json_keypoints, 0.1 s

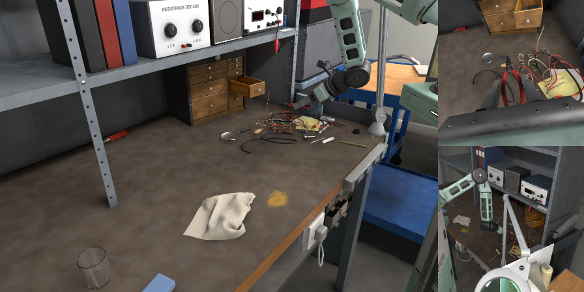R 429 -584 145, 64 -49 -60, -61 -79 0, 43. Camera 745 462 540, -1 -89 -47, -100 4 -4
{"arm": {"points": [352.4, -526.1, 216.9, 448.2, -559.4, 145.4, 409.8, -609.5, 145.2]}}

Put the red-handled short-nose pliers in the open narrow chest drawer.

{"arm": {"points": [386.4, -563.4, 241.4, 474.9, -608.7, 169.3, 438.9, -647.4, 168.8]}}
